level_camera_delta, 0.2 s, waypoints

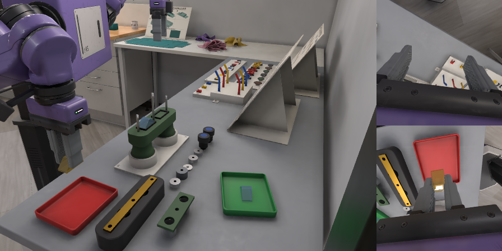R -225 293 430, -1 100 1, -91 -1 40, 21. L -100 155 1022, 0 100 0, 10 0 100, 94. Base. Camera 1269, 1 46 89, 100 -2 0

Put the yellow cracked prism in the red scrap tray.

R500549499499500500494 L500500500 B500500500
